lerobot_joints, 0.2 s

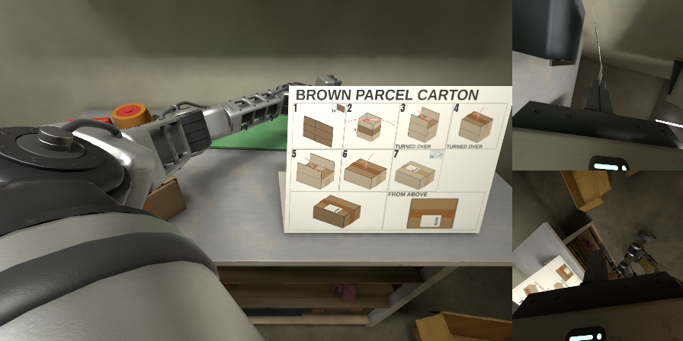R joints 107 81 -80 112 -78 98 94, 388 -353 1085, 22 13 -97, -84 -48 -26, 0. L joints 53 44 -49 55 -36 22 5, 713 333 962, 90 -41 -12, 11 -5 99, 0. Torso joints 391. Base. Head 48 44. Camera 95 61 1268, 48 53 -69, 74 -67 0
{"right_j1.pos": 107.4, "right_j2.pos": 80.7, "right_j3.pos": -80.5, "right_j4.pos": 112.2, "right_j5.pos": -77.6, "right_j6.pos": 98.3, "right_j7.pos": 94.3, "right_grip.pos": 0, "left_j1.pos": 53.0, "left_j2.pos": 43.6, "left_j3.pos": -49.0, "left_j4.pos": 55.0, "left_j5.pos": -36.3, "left_j6.pos": 21.7, "left_j7.pos": 5.2, "left_grip.pos": 0, "t1.pos": 391.3, "forward.pos": 0.0, "left.pos": 0.0, "turn_left.pos": 0.0, "pan.pos": 47.7, "tilt.pos": 44.0}

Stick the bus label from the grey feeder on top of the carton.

{"right_j1.pos": 107.4, "right_j2.pos": 80.7, "right_j3.pos": -80.5, "right_j4.pos": 112.2, "right_j5.pos": -77.6, "right_j6.pos": 98.3, "right_j7.pos": 94.3, "right_grip.pos": 0, "left_j1.pos": 56.3, "left_j2.pos": 45.1, "left_j3.pos": -50.7, "left_j4.pos": 56.0, "left_j5.pos": -36.5, "left_j6.pos": 28.1, "left_j7.pos": 7.1, "left_grip.pos": 0, "t1.pos": 391.4, "forward.pos": 0.1, "left.pos": 0.0, "turn_left.pos": 0.0, "pan.pos": 47.7, "tilt.pos": 44.0}
